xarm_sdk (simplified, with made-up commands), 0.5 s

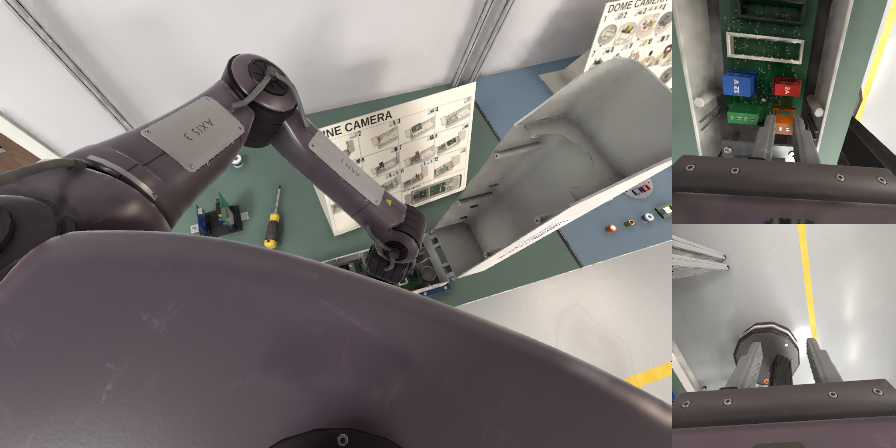R 109 -540 1054, -1 0 -100, -87 -50 0, 50. L 282 -19 900, 0 0 -100, -81 -59 0, 19. Base. Head 20 66. Camera 109 17 1608, 38 14 -91, 34 -94 0
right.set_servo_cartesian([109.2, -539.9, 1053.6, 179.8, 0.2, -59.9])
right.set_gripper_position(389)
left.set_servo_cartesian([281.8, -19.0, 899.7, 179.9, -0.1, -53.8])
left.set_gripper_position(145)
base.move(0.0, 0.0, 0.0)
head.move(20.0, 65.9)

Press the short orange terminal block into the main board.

right.set_servo_cartesian([109.2, -539.8, 1053.7, 179.7, 0.1, -59.9])
left.set_servo_cartesian([281.6, -19.4, 888.1, 179.9, -0.1, -53.8])
left.set_gripper_position(75)
